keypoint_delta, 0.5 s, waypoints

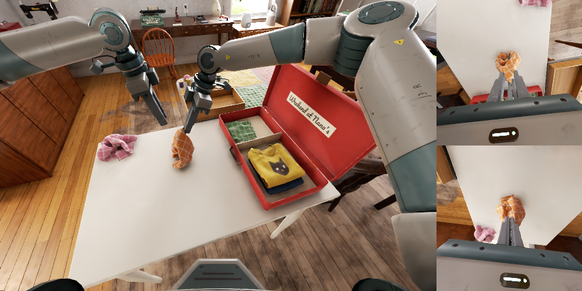R -117 420 458, -40 91 -12, 28 0 -96, 2. L -188 353 437, 17 98 5, -27 0 96, 26. Base. Head 0 48. Camera 586, 0 75 67, 100 0 0

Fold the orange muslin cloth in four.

R484470510519508506535512503 L478487517501501498494501488 B501500499 E499500
